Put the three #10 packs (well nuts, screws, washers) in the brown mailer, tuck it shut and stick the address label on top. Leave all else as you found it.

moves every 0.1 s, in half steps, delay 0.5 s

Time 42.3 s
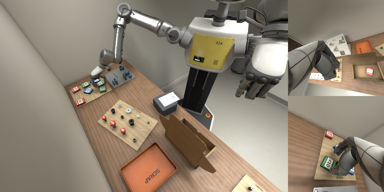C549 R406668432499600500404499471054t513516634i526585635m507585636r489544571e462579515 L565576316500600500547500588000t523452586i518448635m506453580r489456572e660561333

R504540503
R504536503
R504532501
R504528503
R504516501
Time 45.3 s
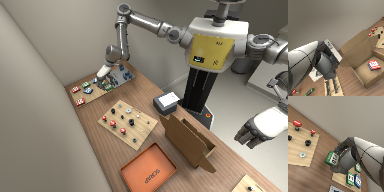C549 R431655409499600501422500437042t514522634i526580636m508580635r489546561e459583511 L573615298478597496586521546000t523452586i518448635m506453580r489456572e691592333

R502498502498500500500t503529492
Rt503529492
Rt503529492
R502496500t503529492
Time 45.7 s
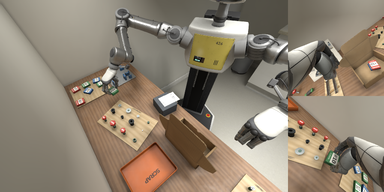C549 R438655402499600500430500429042t514522634i526580636m508580635r489546560e458586508 L573615299478597496586521546000t523452586i518448635m506453580r489456572e691592333

Rt503529492
Rt503529492 L504498503
Rt504529492
Rt504529492
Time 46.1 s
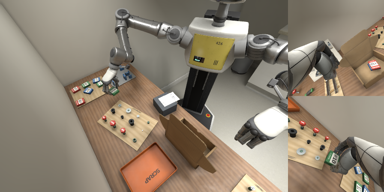C549 R438655402500600500430500429042t514522634i526580636m508580635r489546560e458585509 L574615299478597496586521546000t523452586i518448635m506453580r489456572e691592333

Rt504529492 L504498503
Rt504529492
Rt504529492
Rt504529492 B499502498
Rt504529492 B497510491
Rt504529492 B494522481
Rt504529492 B492534471
Rt504529492 B489544463
Rt504529492 B487553455
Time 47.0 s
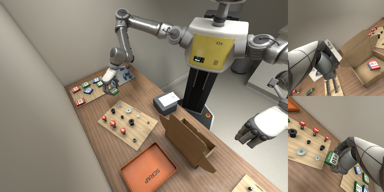C549 R438655402500600500430500429042t514522634i526580636m508580635r489546560e458585509 L574615299478597496586521546000t523452586i518448635m506453580r489456572e691592334

B486560448
B486565444
B485568442
B485568442
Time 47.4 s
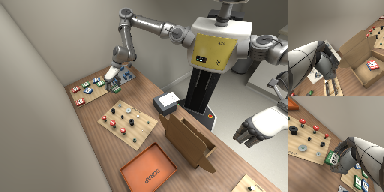C549 R442656408500600500426500432042t514522634i526580636m508580635r489546560e468585514 L573615299478598497588521542000t523452586i518448635m506453580r489456572e693592328

B485565444
B486561447
B487555453
B489546460
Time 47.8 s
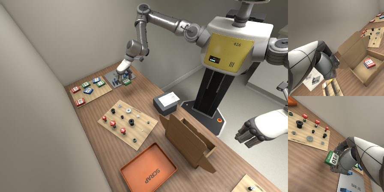C549 R460655425500600500418500443042t514522634i526580636m508580635r489546560e499585526 L574615299478597500593521529000t523452586i518448635m506453580r489456572e696592311

B491536469
B494524479
L497498506500500500500 B497513489
hold
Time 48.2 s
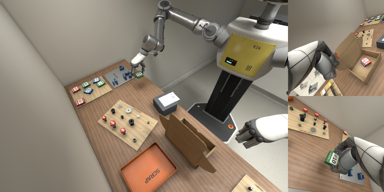C549 R484655443499600500409499459042t514522634i526580636m508580635r489546560e544586536 L574615298478597504597522512000t523452586i518448635m506453580r489456572e695592286

hold
hold
hold
hold
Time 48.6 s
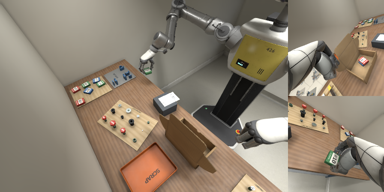C549 R496655449499600500406499466042t514522634i526580636m508580635r489546560e559586537 L574615297478597506598522505000t523452586i518448635m506453580r489456572e694592279

L506498499
hold
hold
hold
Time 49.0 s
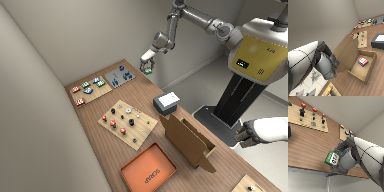C549 R496655450500600500406500466042t514522634i526580636m508580635r489546560e560585537 L573615298478597506598521504000t523452586i518448635m506453580r489456572e694592278

hold
R515498468500488500500 L504524486499512504500
R528498436500478500500 L504552472500524510500
R539498409500470500500 L504574460500532512500
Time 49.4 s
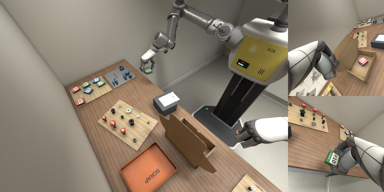C549 R496655449500600500406500466042t514522634i526580636m508580635r489546560e560585537 L574615298478597506598522504000t523452586i518448635m506453580r489456572e694592278

R542498399500466500500 L505580456500534514500
R543498395500464500500 L505582458500536514500
R543498397500464500500 L505584458500536514500
R543498397500464500500 L503582458499538516500
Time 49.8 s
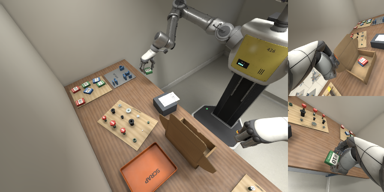C549 R497655448500600500407500464042t514522634i526580636m508580635r489546560e559586537 L573616297478597506597522502000t523452586i518448635m506453580r489456572e695593278

R545498398498464500500e452542432 L502582460499538516500
R545498398498464500500e453538424 L502576462500534514500
R542500399500464500500e457536416 L503562468500528510500
R542500399500464500500e460534411 L503538480499518506500
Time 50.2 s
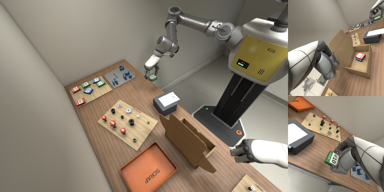C549 R504655428500600500418500443042t514522634i526580636m508580635r489546560e550597529 L573633289471595512593531479000t523452586i518448635m506453580r489456572e699602277

R542498399498464500500
R542496399498464500500
R544498400498464500500
R545498398498464500500t506530492m498485496
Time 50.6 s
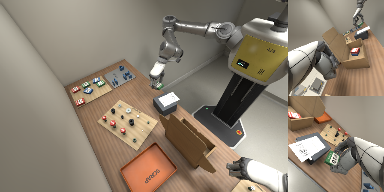C549 R514655404500600500437500422042t514522634i526580636m508580635r489546560e538608511 L573651280465591522579542455000t523452586i518448635m506453580r489456572e693620278

R542498399498464500500
R542498399498464500500
R542500399498466502500
R542498399498466502500e498502396
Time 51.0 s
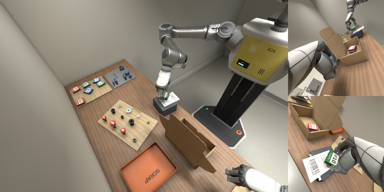C549 R522656383500600501459501409042t514522634i526580636m508580635r489546560e531613492 L573654279464590524576543450000t523452586i518448635m506453580r489456572e692622279

R542498399498464500500
R540496399498464500500
R540498403498466500500
R535498419498472500500
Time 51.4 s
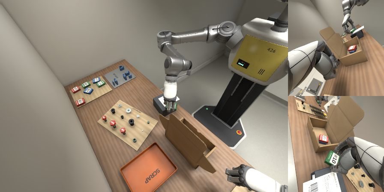C549 R529656364500600501481501402042t514522634i526580636m506580635r489546560e529615477 L573654278465591523576542450000t523452586i518448635m506453580r489456572e692622279

R526498435498478500500
R516498460498484502500
R510496477498490502500
R505498493
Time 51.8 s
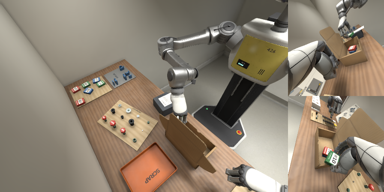C549 R537656342500600501506501400042t514522634i526580636m506580635r489546560e529615455 L573654278465591523576542450000t523452586i518448635m506453580r489456572e692622279

hold
hold
hold
hold
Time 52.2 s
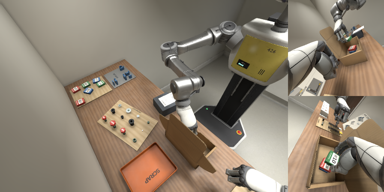C549 R543656327500600500524501403042t514522634i526580636m506580635r489546560e533614438 L573654278465591523576542450000t523452586i518448635m506453580r489456572e692622279

hold
R499498506 L499496506
R499498508
hold
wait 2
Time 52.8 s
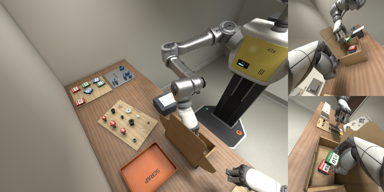C549 R544656326500600500525500403042t514522634i526580636m506580635r489546560e533615438 L573654278465591523576543450000t523452586i518448635m506453580r489456572e692622279

Le489514502
Le489540508
Le482560513
Le477566517
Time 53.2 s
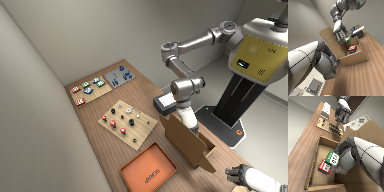C549 R543656327500600500525500403042t514522634i526580636m506580635r489546560e533615439 L573654279465591523576542450000t523452586i518448635m506453580r489456572e692622279

L499498504e471568520
Le466570525
Le468554521
hold
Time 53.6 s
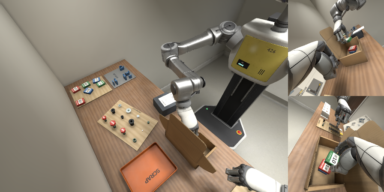C549 R543656327500600500525500403042t514522634i526580636m506580635r489546560e533615438 L573654279464590523576543450000t523452586i518448635m506453580r489456572e691625279

hold
hold
R497522506 L472498483
R495550507 L443502467500502500500
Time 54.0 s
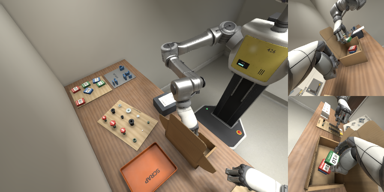C549 R543656327500600500525500403042t514522634i526580636m506580635r489546560e533615439 L573654279464590524576543451000t523452586i518448635m506453580r489456572e688638283

R493566507 L416504466502504498500
R495562503500502500500 L410504482505504495500
R499548504e505522495 L420498520511506492500
R503536505 L443494552514508488500
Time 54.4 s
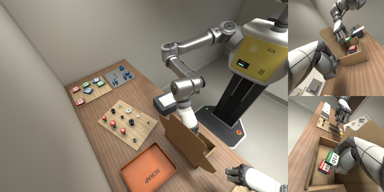C549 R543656327500600500525500403042t514522634i526580636m506580635r489546560e533615438 L573654278465591523576543450000t523452586i518448635m506453580r489456572e686642284

R503526505 L489494559509506491500
R506526503 L527496549
R504520503 L544500541501494504500
L536500544503486509500
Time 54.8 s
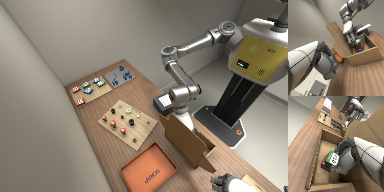C549 R542670327500600500524500403042t514522634i526580636m506580635r489546560e533621439 L556656273467590528575543450000t523452586i518448635m506453580r489456572e667637287

L523502548504476511500
Rt503529492m500485496 L512502551504470515500
Rt503530492 L502500551503466517500
Rt503530492 L492500547501464518500
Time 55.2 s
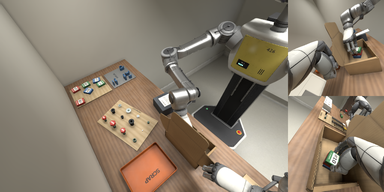C549 R542674327499600499524500403042t514521634i526580635m506580635r489546560e534624440 L556655284473590534576542450000t523452586i518448635m506453580r489456572e662637288

Rt503530492 L483502546501464518500
Rt503530492 L477502545499466518500
Rt503530492i498486497 L467502541497466518500m500499501
Rt503531492 L460502536495466517500
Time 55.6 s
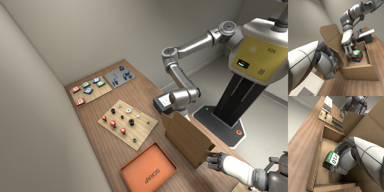C549 R542674327499600499524500403042t514521634i526579635m507579635r489546560e534624439 L559655292460587529579549464000t523452586i519449634m506453580r489456572e678647288

Rt503530492 L458502524495466517500
Rt503530492 L459502514495464517500m500499501
Rt503530492 L463502504494468513500
Rt503530492 L466502499494474511500
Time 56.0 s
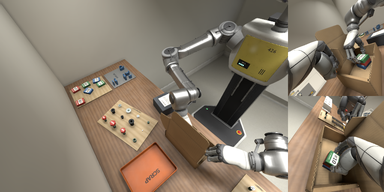C549 R542674327499600500524500403042t514520634i526578635m507578635r489546560e534624439 L556655299443581517579559485000t523452586i519448635m507454579r489456572e686658293

Rt503530492 L467502491497484508500
Rt503530492 L476504488
Rt503530492 L494502497498496500500
Rt503530493 L518502515i500497501
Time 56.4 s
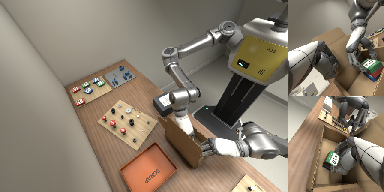C549 R542674327499600499524500403042t514520634i525578635m507579635r489546560e534624439 L548655303432573501573568502000t523452586i519449634m507453580r489456572e678675308

Rt503530493 L545500537
Rt503530492 L561502552
Rt503530492 L561500552i499498501
Rt503530492 L552500545
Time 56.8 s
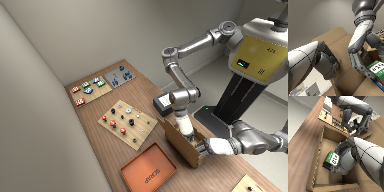C549 R542674327499600499524500403042t514520634i525579635m507579635r489546560e534624439 L543655301429570493570571508000t523452586i519450634m507453581r489456572e671681318

Rt503530493 L536502530i499500500
Rt503530493 L521502520i500501500
Rt503530493 L509500509
Rt503530492
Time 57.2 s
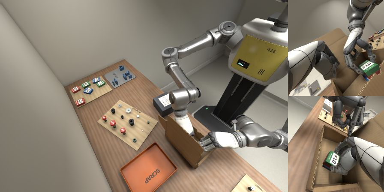C549 R542674327499600499524500403042t514520634i525578635m507579635r489546560e534624439 L552655309429570492570571508000t523452586i519448635m507453581r489456572e676686322

Rt503530492
Rt503530492
Rt503530493
Rt503530493
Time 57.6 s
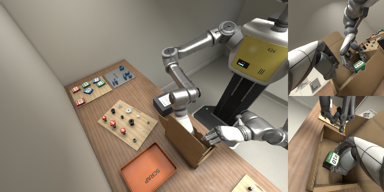C549 R542674327499600499524500403042t514520634i525578635m507579635r489546560e534624439 L559655314429570492570571508000t523452586i518448635m507453581r489456572e682689325

Rt503530493 L500500500
Rt503530492 L498502498
Rt503530492
Rt503530492
Rt503530493
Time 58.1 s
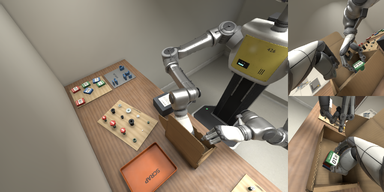C549 R542674327499600499524500403042t514520634i525578635m507579635r489546560e534624439 L559655314430571492570571508000t523452586i519448635m507453581r489456572e682689325

Rt503530493
R501516504t501516497i499493499m500493498
R501514504t500500499i500499500m500499500
R501512504t500499500i500501500m500501500
R501506504
R501496504t500500501i500501500m500501500
R501492504i500501500m500501500
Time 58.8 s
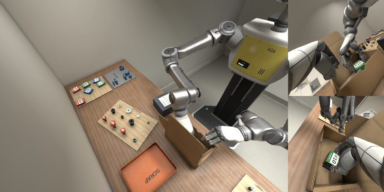C549 R542674327499600499524500403043t514520634i525579635m507579635r489546560e534624439 L559656314430571492570571508000t523452586i519448635m507453581r489456572e682689325

R502476502t499496500i500505500m500505500
R502450502m500505500r500498505
R502434502t500498500r500499506
R502434500r500499506
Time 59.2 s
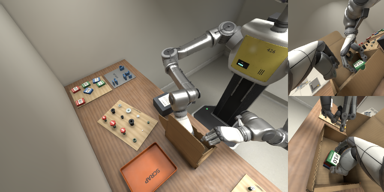C549 R542675327500600500524500403047t513518634i526580635m507581635r489546560e534625439 L559656314430571492570571508000t523452586i519448635m507453581r489456572e682689325

R502450500t500501500r500499506
R502466502t500501500
R500482502r500499503
R500490502
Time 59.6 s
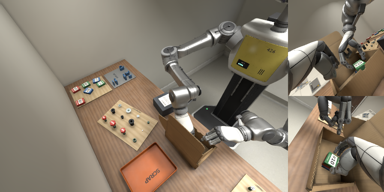C549 R542669328500600500524500403054t513515634i526585635m507585635r489545563e534622440 L559656314430571492570571508000t523452586i519448635m507453581r489456572e682689325

Rr500500501
hold
hold
hold
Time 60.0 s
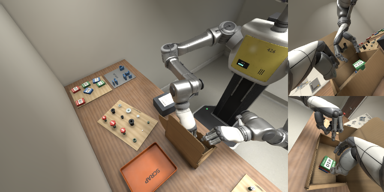C549 R542660328500600500524500403054t513515634i526585635m507586635r489544570e533617439 L559656314430571492570571508000t523452586i519448635m507453581r489456572e682689325

hold
R504500501
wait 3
R486492526492498497500t501504500i500497500m500496500
R472488550483498495500t501505500i500495500m500495500
R463486569479498495500t501505500i500495500m500495500e482520590
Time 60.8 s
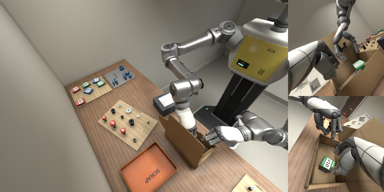C549 R542659327500600500524500403054t513516634i526585635m507586635r489544571e533616439 L559656314430571492570571508000t523452586i519448635m507453581r489456572e682689325

R463488569479498495500t501504500i500495500m500495500e486516589 L499498508500502500500
R461488567479496493500t501504500i500495500m500495500e490514586 L488500512499510496500
R460490562479496493500t501504500i500495500m500495500 L475504520500520490500
R454490560479498493500t501504500i500495500m500495500 L463504527500528486500
